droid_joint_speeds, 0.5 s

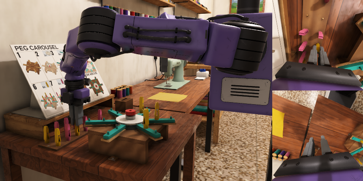R joints 136 72 59 129 -34 -113 64, 379 -261 216, 0 0 -100, -45 89 0, 24. L joints 99 25 65 75 79 86 -72, 585 132 62, 0 0 -100, -100 6 0, 11. Torso joints 675. Base. Camera 69 793 346, 38 -90 -21, -92 -39 -1

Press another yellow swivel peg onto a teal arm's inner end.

[0.00, 0.00, 0.00, 0.00, 0.00, 0.00, 0.00, 0.74, 0.26, 0.17, 0.01, 0.30, 0.02, 0.18, 0.02, 1.00, 0.000, 0.000, 0.000, 0.000]
